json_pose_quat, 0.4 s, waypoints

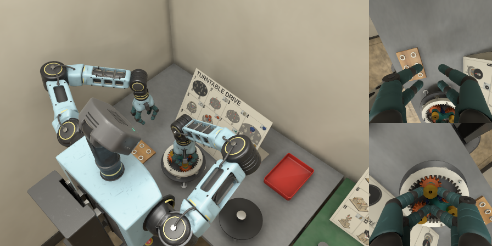R 372 46 107, 0 0 -100, -74 68 0, 19, tips 19 -18 130, 19 18 131, -19 5 126, -19 -6 126. L 393 299 150, 0 0 -100, 97 -26 0, 29, tips 18 22 131, 19 -23 131, -19 -22 131, -19 22 131. Base. Camera -137 -506 1310, 42 45 -79, 69 -72 -4
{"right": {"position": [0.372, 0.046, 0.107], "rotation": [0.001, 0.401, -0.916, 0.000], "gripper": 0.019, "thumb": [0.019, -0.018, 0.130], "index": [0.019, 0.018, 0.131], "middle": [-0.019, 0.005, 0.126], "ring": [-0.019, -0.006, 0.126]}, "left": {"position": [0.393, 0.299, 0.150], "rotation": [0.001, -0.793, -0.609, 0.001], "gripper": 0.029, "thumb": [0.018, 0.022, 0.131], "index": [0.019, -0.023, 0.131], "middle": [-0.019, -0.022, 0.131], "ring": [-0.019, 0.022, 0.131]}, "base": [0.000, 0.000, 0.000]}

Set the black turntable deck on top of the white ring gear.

{"right": {"position": [0.378, 0.035, 0.108], "rotation": [0.002, 0.095, -0.995, 0.000], "gripper": 0.004, "thumb": [0.018, 0.002, 0.122], "index": [0.020, -0.014, 0.114], "middle": [-0.019, -0.012, 0.116], "ring": [-0.019, 0.011, 0.117]}}
